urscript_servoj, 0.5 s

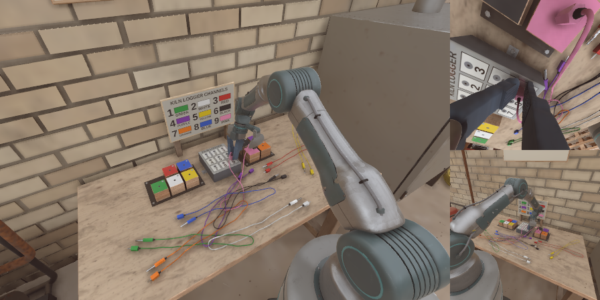R joints 15 61 68 16 61 -124, 677 -111 77, -9 27 -96, -98 -17 4, 12. Torso joints 282. Base. Camera 45 324 760, 66 -40 -64, -54 -84 -3
servoj([0.2616, 1.0604, 1.1922, 0.2818, 1.0637, -2.1564])
rq_move(220)
set_torso([0.282])
set_base([0.000, 0.000, 0.0000])

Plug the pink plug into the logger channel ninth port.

servoj([0.2594, 1.0545, 1.1977, 0.2709, 1.0669, -2.1468])
rq_move(178)
